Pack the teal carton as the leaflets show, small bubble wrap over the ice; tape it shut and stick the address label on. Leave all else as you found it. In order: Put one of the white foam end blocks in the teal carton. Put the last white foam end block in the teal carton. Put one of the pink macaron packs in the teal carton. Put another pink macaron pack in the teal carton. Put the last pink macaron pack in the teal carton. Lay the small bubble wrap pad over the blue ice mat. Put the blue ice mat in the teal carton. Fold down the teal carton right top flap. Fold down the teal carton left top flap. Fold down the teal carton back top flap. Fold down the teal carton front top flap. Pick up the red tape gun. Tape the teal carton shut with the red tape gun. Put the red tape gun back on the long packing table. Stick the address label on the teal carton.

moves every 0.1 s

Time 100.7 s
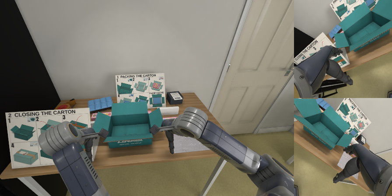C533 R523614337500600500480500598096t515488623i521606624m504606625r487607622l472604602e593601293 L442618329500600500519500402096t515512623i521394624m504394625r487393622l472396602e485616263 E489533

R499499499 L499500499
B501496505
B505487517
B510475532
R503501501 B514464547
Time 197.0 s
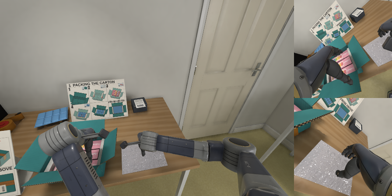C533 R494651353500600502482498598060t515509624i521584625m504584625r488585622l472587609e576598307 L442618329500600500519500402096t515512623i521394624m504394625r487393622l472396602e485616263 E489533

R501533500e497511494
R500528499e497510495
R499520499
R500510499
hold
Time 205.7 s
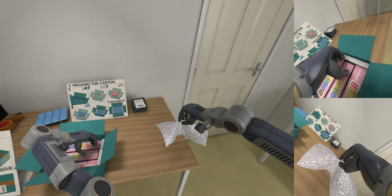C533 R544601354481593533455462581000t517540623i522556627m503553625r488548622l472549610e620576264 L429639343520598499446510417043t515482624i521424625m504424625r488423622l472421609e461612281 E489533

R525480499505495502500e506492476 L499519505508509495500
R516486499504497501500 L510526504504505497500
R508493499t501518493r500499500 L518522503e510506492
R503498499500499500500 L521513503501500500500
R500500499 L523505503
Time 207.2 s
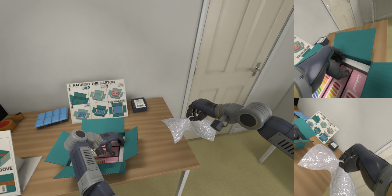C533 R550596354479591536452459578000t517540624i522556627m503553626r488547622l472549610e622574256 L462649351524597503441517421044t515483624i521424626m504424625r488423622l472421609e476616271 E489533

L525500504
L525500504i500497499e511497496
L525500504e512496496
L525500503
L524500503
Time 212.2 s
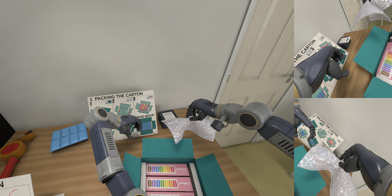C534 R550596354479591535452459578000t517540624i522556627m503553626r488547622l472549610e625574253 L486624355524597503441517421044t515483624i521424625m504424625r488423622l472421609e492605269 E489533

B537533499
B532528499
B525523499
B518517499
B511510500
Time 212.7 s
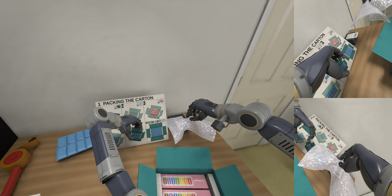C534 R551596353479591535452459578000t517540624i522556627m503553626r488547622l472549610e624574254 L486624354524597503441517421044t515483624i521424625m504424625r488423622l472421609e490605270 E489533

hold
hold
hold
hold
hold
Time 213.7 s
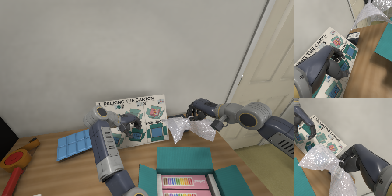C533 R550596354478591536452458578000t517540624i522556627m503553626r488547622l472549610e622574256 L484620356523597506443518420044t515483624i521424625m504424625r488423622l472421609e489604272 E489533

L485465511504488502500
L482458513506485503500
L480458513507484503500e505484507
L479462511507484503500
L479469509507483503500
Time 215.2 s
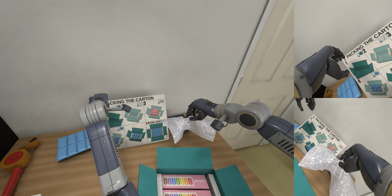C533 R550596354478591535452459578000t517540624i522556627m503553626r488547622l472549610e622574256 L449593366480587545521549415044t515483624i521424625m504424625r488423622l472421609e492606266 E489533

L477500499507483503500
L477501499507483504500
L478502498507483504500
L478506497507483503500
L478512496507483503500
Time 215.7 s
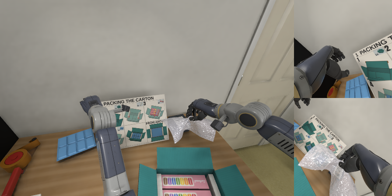C533 R550596354478591535452459578000t517540624i522556627m503553626r488547622l472549610e622574256 L436595366460579547543561433044t515483624i521424625m504424625r488423622l472421609e491611263 E489533

L478525494507483503500
L480536491507484503500
L483545489506486503500
L487550488505489502500e480524480
L490552487504491501500e481521481
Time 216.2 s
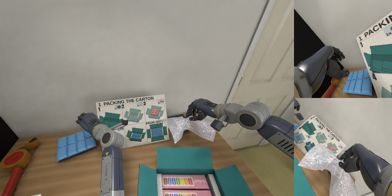C533 R550596354479591535452459578000t517540624i522556627m503553626r488547622l472549610e622574256 L427618361445572543554570452044t515483624i521424625m504424625r488423622l472421609e482624254 E489533

L493553487504492501500e481518483
L493551488503492501500
L493547489503493501500
L494537491502494500500
L496525493501496500500
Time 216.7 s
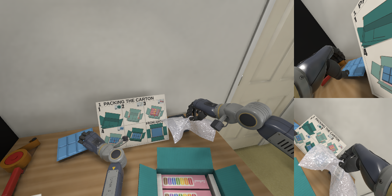C533 R550596354479591535452459578000t517540624i522556627m503553626r488547622l472549610e622574256 L423641356438568539557573463044t515483624i521424625m504424625r488423622l472421609e472631247 E489533

L498512496
hold
hold
hold
L499511502
L497523505
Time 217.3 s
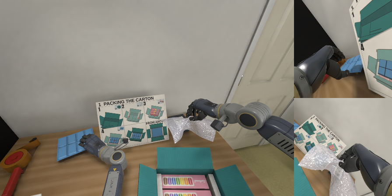C533 R550596354478591536452458578000t517540624i522556627m503553626r488547622l472549610e622574256 L423647356438568538558573464044t515483624i521424625m504424625r488423622l472421609e471632247 E489533

L495532509
L493534513e496495518
L491526516e497492522
L490515517e495491523
L489507515e494492520
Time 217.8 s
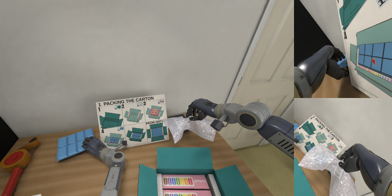C533 R550596354479591535452459578000t517540624i522556627m503553626r488547622l472549610e622574256 L418661364438568538558573464044t515483624i521424625m504424625r488423622l472421609e469629257 E489533

L488502512e494494516
L488497509e495495512
L488493507t500496500i500504500m500503500r500504500l500503500e496496509
L490490505501501501500t500499500m500504500r500505500l500509500e497497506
L492489503502500502500t501500500i500504500m500504500r500505500l500504500
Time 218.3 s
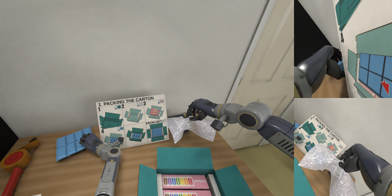C533 R550596354478591535452459578000t517540624i522556627m503553626r488547622l472549610e622574256 L413659369438568539557574464041t515482624i521427625m504426625r488426622l472425609e466626262 E489533

L496490501503500503500t500501500i500504500m500504500r500505500l500504500
L499492499503500504500i500504500m500504500r500505500l500503500
L500493498503500504500t500499500i500501500m500501500r500504500l500504500
L501493498503500504500t501488499i500503500m500501500
L501493498503500504500t502474494i499510497m500504498
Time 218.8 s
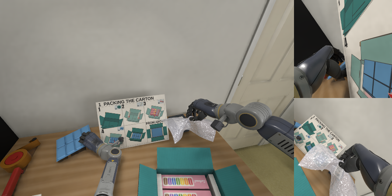C533 R550596354478591535452459578000t517540624i522556627m503553626r488547622l472549610e622574256 L413654370433560542551580468032t516479624i521432625m504431625r488433622l472431609e465627262 E489533

L501493498503500505500t503462487i499517495m500508497
L501494498502500504500t503469487i499515495m500507497
L501494498502500503500t502480493i500516495m500507499r500503500l500503500
L500496498502500502500t503491498i500513497m500506500r500506500l500506500
L500498498t503497500i500509498m500505500
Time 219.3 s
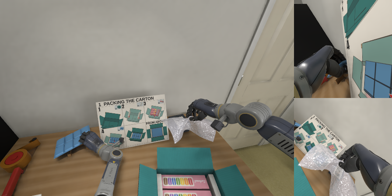C533 R550596354478591535452459578000t517540624i522556627m503553626r488547622l472549610e622574256 L413652369429554545546584471014t515466622i521437624m504437624r488437622l472435610e464627262 E489533

Lt502499500i500505499m500501500
Lt501495499i499506498
Lt501481493i499512496m500503499
Lt503469485i499518493m500507497
hold
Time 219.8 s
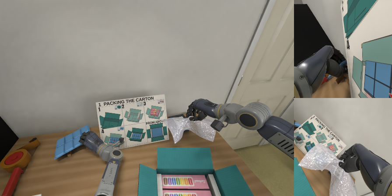C533 R550596354478591535452459578000t517540624i522556627m503553626r488547622l472549610e622574256 L413652369429554545546584471013t516466622i520438624m504439623r488439622l472437609e464627262 E489533

Lt504469485i500522492m501510497r500504500l500504500
Lm501511497
Lt505469485i498523491m501512496r500506498
L499498499t505467484i496521491m500511496r501507497
L495489500
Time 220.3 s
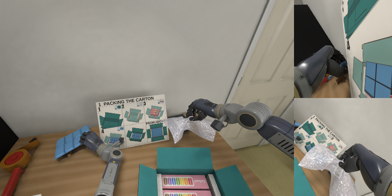C533 R550596354478591535452458578000t517540624i522556627m503553626r488547622l472549610e622574256 L413651369429554545546584471012t516467623i521440625m504440624r488442621l472441609e464627262 E489533

L490479501t505466483r500503499l500501500
L487472503
L485468504
L482465504500500500500t502468484i497524489e504495506
L479465505e504493509
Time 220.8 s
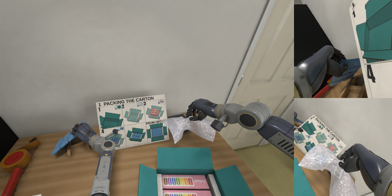C533 R550596354479591535452459578000t517540624i522556627m503553626r488547622l472549610e622574256 L405635372429555544547584471009t518464622i522438626m504440625r487443621l472442609e465627263 E489533

L477465506t501470486m500510495
L474464506
L478461504
L483457499t500473486i498527487m501511494
L489454490t500473487i498527488m501511494r501503499e512491506
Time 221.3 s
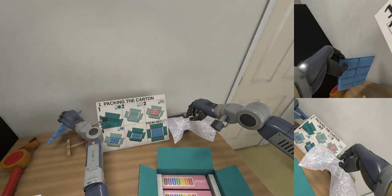C534 R550596354479591535452459578000t517540624i522556627m503553626r488547622l472549610e622574255 L394617375429555544547583471009t519462621i522437626m504440625r487445620l472442609e466622269 E489533

L492456483e517492502
L495465483
L497476487
L497488493t498474487i498527487
hold
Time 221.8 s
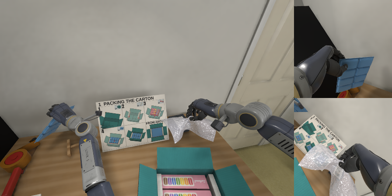C533 R550596354478591535452458578000t517540624i522556627m503553626r488547622l472549610e622574256 L392602369429555544547583471009t519462621i521437626m504440625r488446620l472442609e472619270 E489533

hold
L500498498
L500496498
L500488498t497475488i501528487m501512494
L500478498
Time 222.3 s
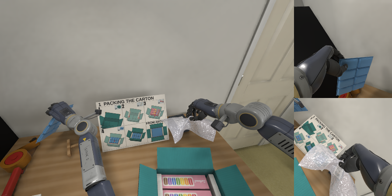C533 R550596354479591535452459578000t517540624i522556627m503553626r488547622l472549610e622574256 L392600369429555544547584471008t519462621i519437626m504441625r488446620l472442609e473618270 E489533

L500467498r500500501e510483512
L499458498e513476516
L500455498t496475489e512474517
L500459498e510475515
L500468498
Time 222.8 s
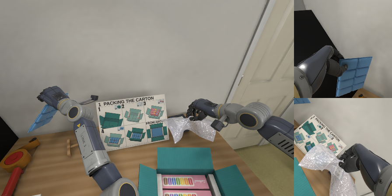C534 R550596354478591535452458578000t517540624i522556627m503553626r488547622l472549610e622574256 L392578369429555544547583471009t519463622i518438626m504441624r488446621l472442609e480605278 E489533

L499477498t495474488
L499488498
hold
hold
Lt494474488i502527487
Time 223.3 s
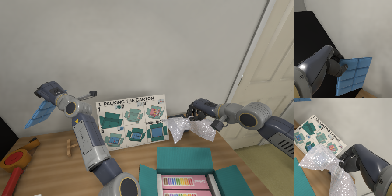C534 R550596354479591535452459578000t517540624i522556627m503553626r488547622l472549610e622574256 L392574369429555544547583471009t518463622i518438626m504442624r488446621l472442609e481602280 E489533

B498497500
B495492501
B491485501
Li499524488m501512493r500504499 B488479501
B485473501
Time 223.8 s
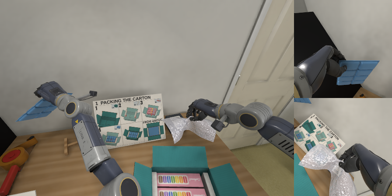C534 R551596353479591535452459578000t517540624i522556627m503553626r488547622l472549610e622574255 L392575368429555544547583471010t513465622i520440625m504440625r487444622l472442609e480602280 E489533

B481468501
Lt500472487r500501499 B478463502
B476458502
B473454502
Lt502472487r501505498 B471450502
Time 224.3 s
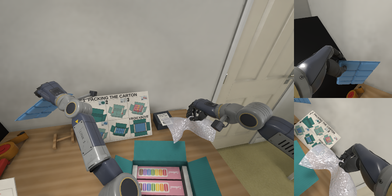C534 R551596354479591535452459578000t517540624i522556627m503553626r488547622l472549610e620574256 L392575368429555544547583471010t512465622i520441625m505439625r487443622l472442609e479602281 E489533

B469446503
B467443503
B465441503
Lt503472487i500522489m500513492 B465439502
B464438503
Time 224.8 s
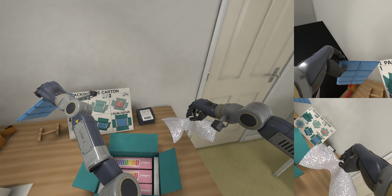C533 R551596354479591536452458578000t517540624i522556627m503553626r488547622l472549610e619574257 L392574369429555544547584471010t513466622i523441625m505440625r487444622l472442609e477602281 E489533

B464438503
L499498498t503470487i495519491 B464438503
B464438503
Lt505470487 B464439503
Li500521490r500501499 B466441503
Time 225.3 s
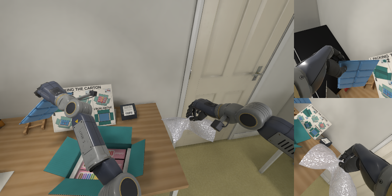C534 R550596354478591535452459578000t517540624i522556627m503553626r488547622l472549610e622574256 L392574369429555544547584471011t513466623i519441625m504441624r488446621l472442609e481602280 E489533

B468444502
Li502523489 B469447502
B471451502
B473454503
Li500522490m500511495r501502500 B476459502
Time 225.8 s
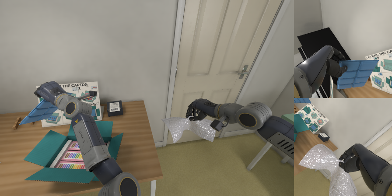C533 R550596354478591535452458578000t517540624i522556627m503553626r488547622l472549610e619574257 L391574369429555544547584471011t515467623i521441625m504441623r488446620l472442609e478602281 E489533

B479463502
B482469501
Lt502469486i504524488m501509495r500498501 B485474501
B488480501
B492486501
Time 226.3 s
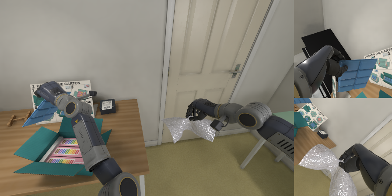C533 R550596354478591535453458578000t517540624i522556627m503553626r488547622l472549610e621574256 L391574369429555544547584471011t516467623i520440625m503442624r488447620l472442609e480602280 E489533

Li500523489r499500500 B495492500
hold
hold
Li503524489r500499500
hold
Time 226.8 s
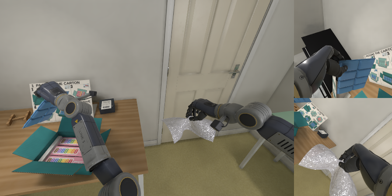C534 R550596354479591535452459578000t517540624i522556627m503553626r488547622l472549610e623574256 L391575369429555544547583471010t516467623i517440625m503442623r487446621l472442609e481602280 E489533

hold
Lt501469486i499522489r501502499
hold
Li497520490r500503499
Lt503469486i494517492m501513493r500502499
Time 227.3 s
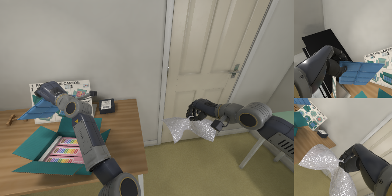C534 R550596354478591535452459578000t517540624i522556627m503553626r488547622l472549610e622574256 L392574369429555544547584471011t514467623i528444624m503439625r488447620l472442609e481602280 E489533

hold
L501495497500501500500
L503485493499504501500t505469486i496519491m502513493r500501500
L505477490499507502500e520475501
L506477487499508502500e527465499
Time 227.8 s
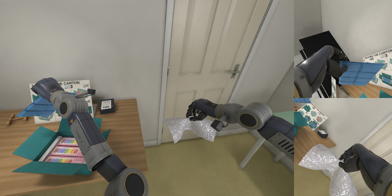C534 R550596354479591535452459578000t517540624i522556627m503553626r488547622l472549610e622574255 L393568366432555548544583466011t514467623i528443624m504439625r488447620l472442609e486596280 E489533

L507482485499509502500t506468486r501500500e525465497
L506484483498508502500e515482496
L505487480498509503500e497516495
L508492478498512504500t506468485r500502500
L511498477498514504500i492519490
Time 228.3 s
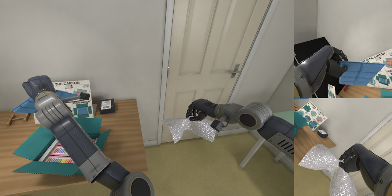C534 R550596354479591535452459578000t517540624i522556627m503553626r488547622l472549610e622574256 L398563357440555558533583456011t515467623i528443624m505439625r488447621l472442609e490595277 E489533

L515507475497516503500
L516516473497517503500t507468485r499497501
L515528476498515504500
L510536481498511503500
L505532488499507501500t501469486i501523489m500509495r500500499e485531470
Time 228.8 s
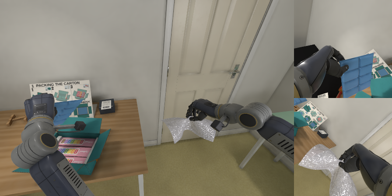C533 R550596354478591535452459578000t517540624i522556627m503553626r488547622l472549610e622574256 L406576346453555569516582445010t521467623i519439625m504444622r487445621l472442609e477620265 E489533

L501523493500504500500e491519479
L500511496t498469486i499525488m500507496r501503499
hold
Li494521489m501512493
hold
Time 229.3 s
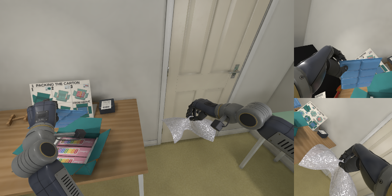C533 R550596354478591535452459578000t517540624i522556627m503553626r488547622l472549610e622574256 L406580346455555570515582445011t517467623i523441624m504441624r488448620l472442609e475625259 E489533

Lt503468486m501512494r500499500
L499500498501496499500
L499501498502493499500
L500501497503491499500r500501500
L500500497503491498500
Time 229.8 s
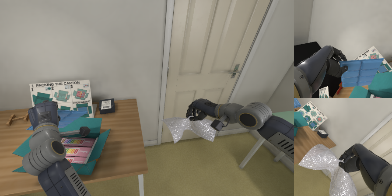C533 R550596354479591535452459578000t517540624i522556627m503553626r488547622l472549610e622574256 L406581345450555567521582448011t517468623i524442624m503441624r488447620l472442609e481623258 E489533

L500500497503491498500
L499501497503490498500t504467485i495522489r500499500
L499502497503490498500
L500501497503490498500
L499502497503490498500r500501500
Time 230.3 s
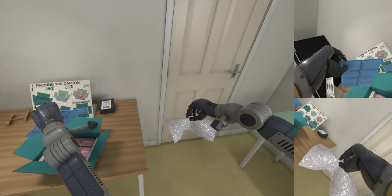C533 R550596354479591535452459578000t517540624i522556627m503553626r488547622l472549610e622574256 L405582344440555558535583457011t517468623i524442624m503441624r488447620l472442609e496610257 E489533

L498507498503491498500
L494522503502494499500
L490535507501496500500r500499500
L487537507
L489532505
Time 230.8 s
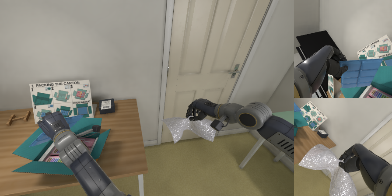C533 R550596354479591535452459578000t517540624i522556627m503553626r488547622l472549610e622574256 L402596347437555554540583462011t517468623i524442624m503441624r488447620l472442609e502600259 E489533

L492525503r500501500
L495518501
L497509500
Lm502512493r500499500
hold
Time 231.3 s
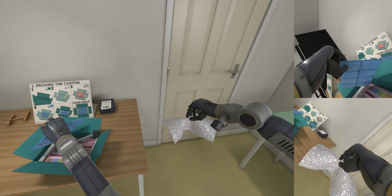C533 R550596354478591535452459578000t517540624i522556627m503553626r488547622l472549610e622574256 L399605348437555554540583462011t517468623i524442624m504441624r488447620l472442609e500603260 E489533

L500498498
L501500497501500500500t504471488i496521490m500510495r500501500
L506507493499499497500t503478492i496518492m500508496r500501500
L511514489497498494500t502483494i497514494m500507496r500499500
L514520486496498493500t501486496i500511496m500504498r499498501
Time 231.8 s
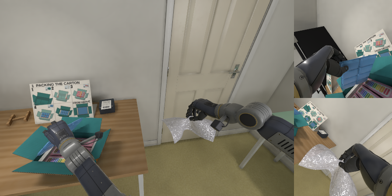C533 R550596354479591535452459578000t517540624i522556627m503553626r488547622l472549610e622574256 L402608346439559552545580461011t518468624i520442624m505443622r488447620l472442609e503599259 E489533

L515525486495498493500t499488496i500509497m500501500
L513528488495499494500t499489497i500506498m500499501
L510529490495500494500t499492498i500504499
L506526492496500495500t501498500i500501500m500501500
L504522493496500495500t501500500i500499500m500501499l500499500
